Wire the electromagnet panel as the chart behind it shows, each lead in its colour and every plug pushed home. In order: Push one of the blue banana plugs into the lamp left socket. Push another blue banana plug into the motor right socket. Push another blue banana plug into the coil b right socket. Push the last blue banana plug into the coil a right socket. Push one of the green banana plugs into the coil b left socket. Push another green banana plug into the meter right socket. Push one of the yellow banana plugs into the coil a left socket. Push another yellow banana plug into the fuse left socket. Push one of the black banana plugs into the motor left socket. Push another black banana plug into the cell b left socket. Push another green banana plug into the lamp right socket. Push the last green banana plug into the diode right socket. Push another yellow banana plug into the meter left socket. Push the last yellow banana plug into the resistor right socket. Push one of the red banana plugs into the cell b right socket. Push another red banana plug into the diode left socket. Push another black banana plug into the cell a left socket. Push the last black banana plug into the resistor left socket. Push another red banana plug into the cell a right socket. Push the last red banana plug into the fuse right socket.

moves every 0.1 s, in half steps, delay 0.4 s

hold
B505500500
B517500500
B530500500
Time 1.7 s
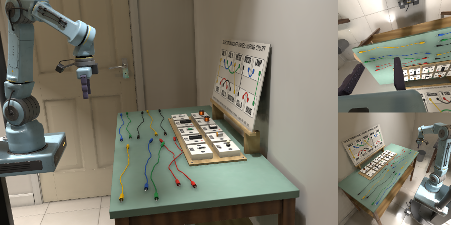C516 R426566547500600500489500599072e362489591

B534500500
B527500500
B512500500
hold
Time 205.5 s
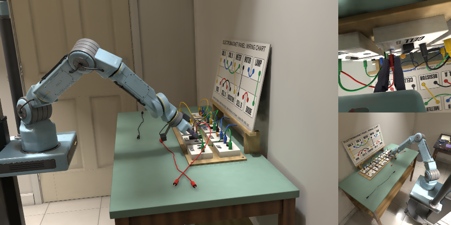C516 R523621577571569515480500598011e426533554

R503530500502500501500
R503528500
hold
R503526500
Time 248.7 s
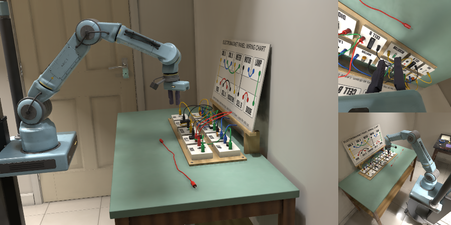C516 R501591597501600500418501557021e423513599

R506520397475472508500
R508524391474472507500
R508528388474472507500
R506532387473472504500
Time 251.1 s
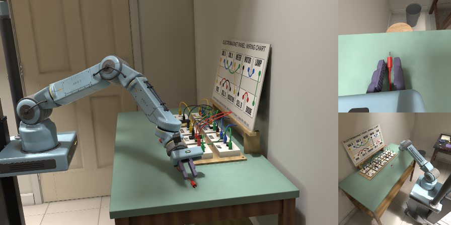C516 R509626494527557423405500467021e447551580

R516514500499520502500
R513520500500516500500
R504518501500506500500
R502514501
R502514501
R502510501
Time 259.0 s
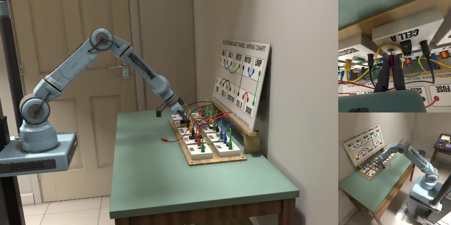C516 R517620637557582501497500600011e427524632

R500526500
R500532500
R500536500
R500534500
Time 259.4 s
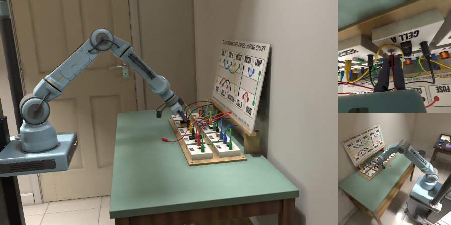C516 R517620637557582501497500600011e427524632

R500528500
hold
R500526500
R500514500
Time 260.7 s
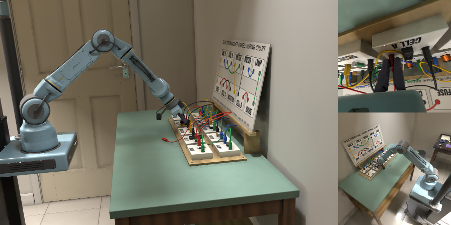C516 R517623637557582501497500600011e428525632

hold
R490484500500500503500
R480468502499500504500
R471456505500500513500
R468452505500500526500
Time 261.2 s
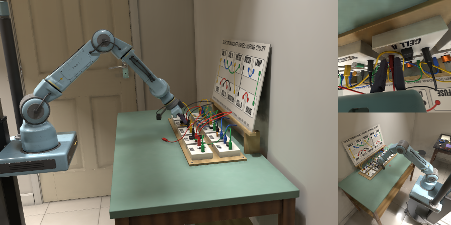C516 R517623637557582501497500600016e429525632

R470450502499506530500
R473450501500514531505
R475454503500520531500
R477456497502524530500
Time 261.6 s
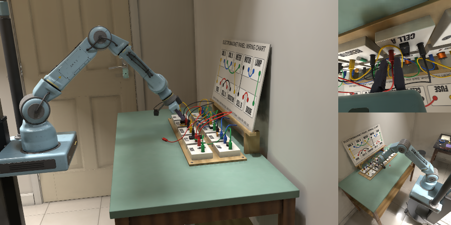C516 R513618638553585501497500600016e425521632

R478458498503524528500
R481460492505526529500
R483464489507526529500
R484468487507524529500
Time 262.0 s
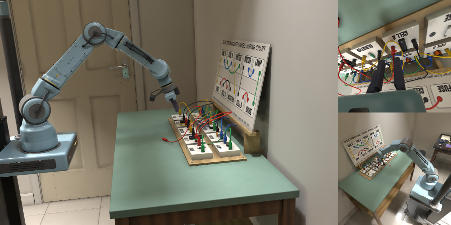C516 R507607638532595498507500600021e420517633

R484472485509524528500
R485478483510524526500
R486484479511524527500
R489488476513524526500
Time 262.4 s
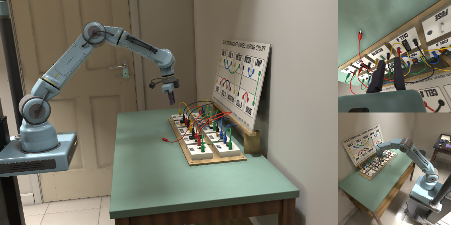C516 R502598637512599497526500597021e421517633

R491498472514526524500
R490504468514526524500
R491514467515524525500
R490522464518524522500
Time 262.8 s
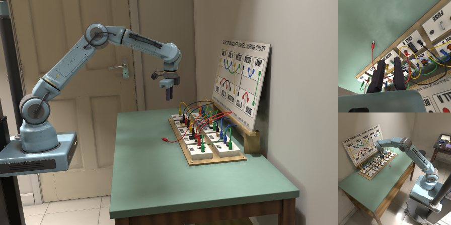C516 R499593633492600504543500590021e425519629

R492532462519524521500
R493538461519524521500
R495550462519524521500
R495558462521524519500
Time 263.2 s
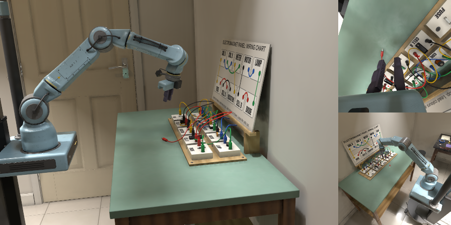C516 R496594627476596517559500581021e430523622

R495566465522524518500
R496572466520524516500
R497572475516520513500e531548471
R497568482512512507500e527546483
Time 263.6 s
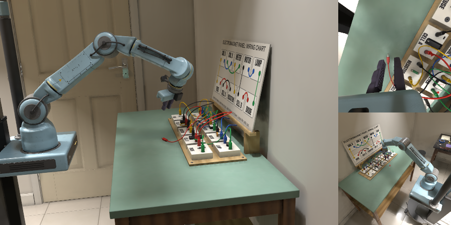C516 R495602619466587536573500569021e437529613

R498556490507506503500e518536487
R499542494
R500526497
R500514500
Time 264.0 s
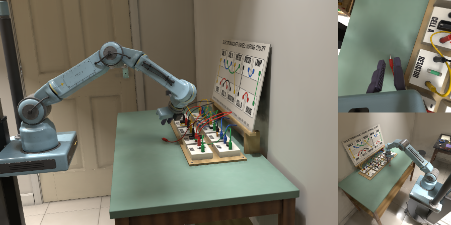C516 R494617612464577553583500555021e444539604

R500504500
R500502500
hold
hold
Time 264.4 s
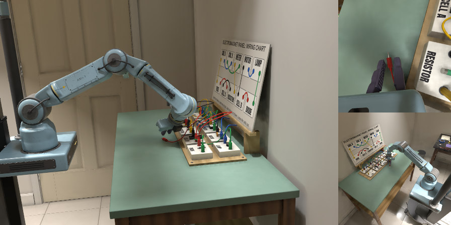C516 R494627610464574557585500553021e447545602

hold
R495506493500498500496
R489514488
R490518490
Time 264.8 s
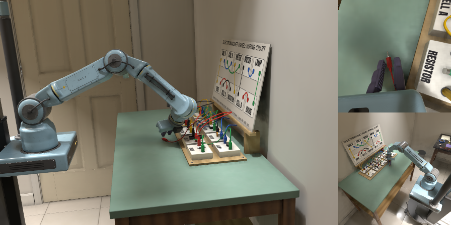C516 R494628610464574557585500553021e447546602

R495516496
R498516499
R498514499
R498512499
R500508500
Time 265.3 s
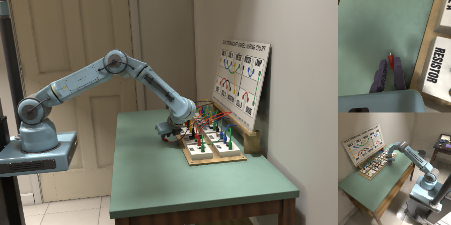C516 R493630608464574557584500554017e448546601

R500504500
hold
R500502500500500500492
R500502500500500500492
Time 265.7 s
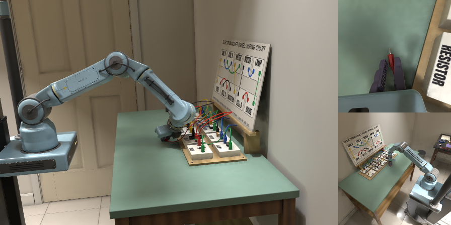C516 R492633608464574556584500554017e448548601

R500502500500500500492
R500502500498500499488
hold
hold
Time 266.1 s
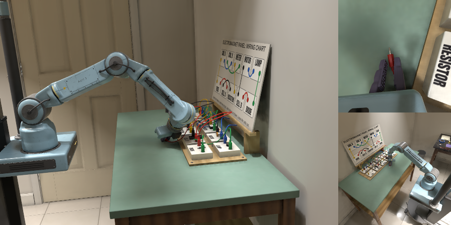C516 R492633608464574557584500554017e448548601

R502502501
R502502501500500500500
hold
hold
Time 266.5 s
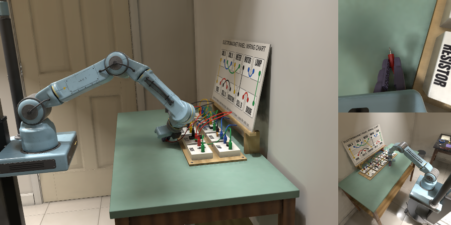C516 R492633608464574556584500554011e448548601

R502484501
R502462504498498499500
R500436510494494495500
R500422516488490493500
R501418524482484488500
R504420534478478482500
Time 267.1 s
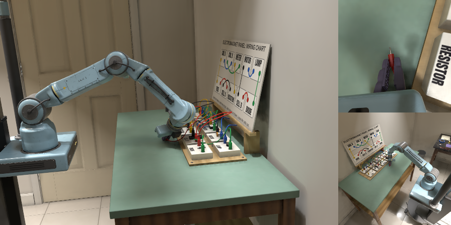C516 R492631608464574556584500554011e448547601

R504426542475476480500
R506432546475476480500
R505442551476478478500
R507448555479478478500
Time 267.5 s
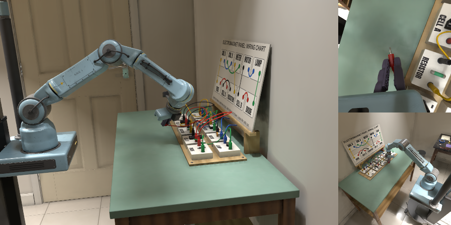C516 R492615612465582545579500562011e442536607

R508456558480478476500e459470560
R509464559480476474500
R509472559480476474500
R510474557483478473500
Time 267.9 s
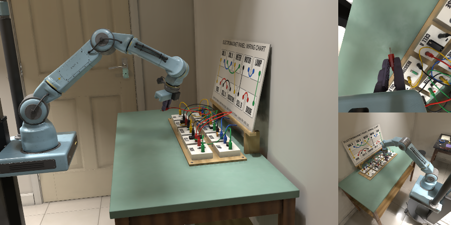C516 R493601623474594524567500574011e433525618

R512484558486478473500
R512490558484478472500
R512496556485478470500
R513500551488478470500
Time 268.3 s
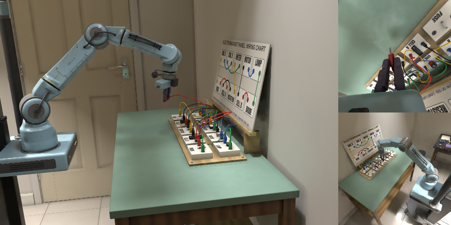C516 R495593635489599506553500585011e424519630

R514506547490478471500
R514512547490476471500
R514516543491478470500
R514520537492478468500
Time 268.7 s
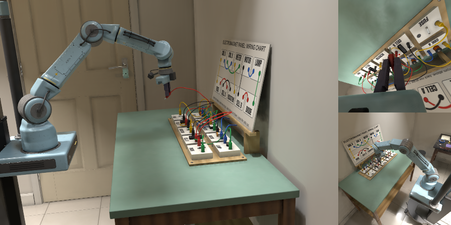C516 R498591648511599496537500593011e416516639

R515526533495478468500
R515530530495478468500
R513532526498478468500
R514534521498476468500
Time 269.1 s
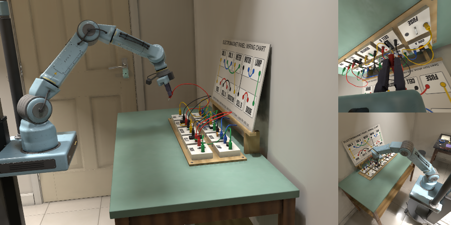C516 R501594657533594493521500598011e410515646

R514536514500478469500
R516540513501478470500
R515546510501484473500
R515548507502490478500
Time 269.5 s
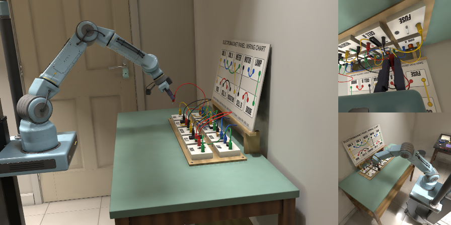C516 R504600664555583498504500600011e407516650

R513546506503494487500
R513538500
R508526499
R504516501
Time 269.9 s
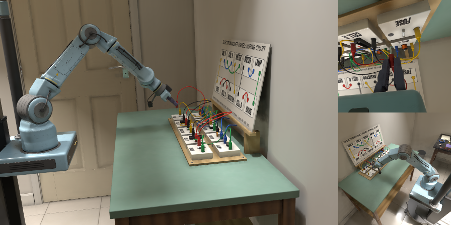C516 R507609666571570507490500599011e409519653

hold
hold
hold
R500500500
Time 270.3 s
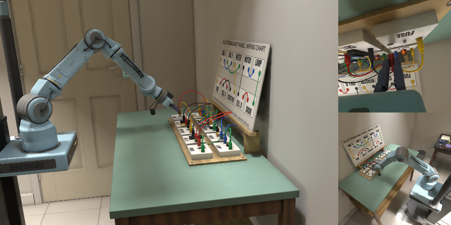C516 R510616667574567509488500599011e414525655

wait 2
R510500500
R517502501
R517504501
R512504502
R507506501
